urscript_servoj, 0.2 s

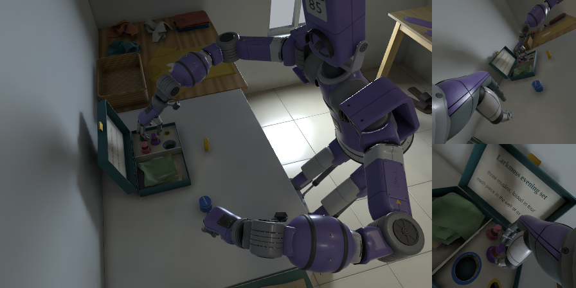R joints 110 47 -89 73 69 -47 27, 676 -266 65, 0 0 -100, 99 13 0, 31, tips 15 24 125, 24 70 126, 7 70 125, -10 40 66. L joints 87 68 -45 91 111 -63 -43, 555 289 188, 15 -21 -97, -55 79 -26, 13, tips 15 -27 124, 15 -67 126, 6 -44 74, -10 -40 66. Torso joints 369. Base. Camera 640 713 971, -15 -68 -72, -96 27 -5
servoj([1.9175, 0.8123, -1.5536, 1.2812, 1.2007, -0.8208, 0.4699]) # right
rq_move(172) # right
set_thumb([0.015, 0.024, 0.125]) # right
set_index([0.024, 0.070, 0.126]) # right
set_middle([0.007, 0.070, 0.125]) # right
set_ring([-0.010, 0.040, 0.066]) # right
servoj([1.5106, 1.1836, -0.7785, 1.5797, 1.9442, -1.0915, -0.7587]) # left
rq_move(219) # left
set_thumb([0.015, -0.027, 0.124]) # left
set_index([0.015, -0.067, 0.126]) # left
set_middle([0.006, -0.044, 0.074]) # left
set_ring([-0.010, -0.040, 0.066]) # left
set_torso([0.369])
set_base([0.000, 0.000, 0.0000])

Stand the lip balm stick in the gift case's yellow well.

servoj([1.9375, 0.8203, -1.5428, 1.2966, 1.2094, -0.8498, 0.4661]) # right
rq_move(171) # right
set_index([0.024, 0.071, 0.126]) # right
set_ring([-0.010, 0.041, 0.066]) # right
set_middle([0.006, -0.044, 0.073]) # left
set_base([0.000, 0.000, 0.0001])
